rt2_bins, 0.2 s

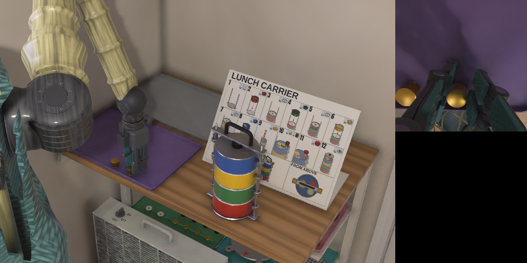R 459 -409 893, 1 -1 -100, -88 -47 0, 25. Base. Camera -882 -269 1985, 79 -20 -59, -23 -97 2

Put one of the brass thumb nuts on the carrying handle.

0 128 128 132 128 128 128 210 128 128 128
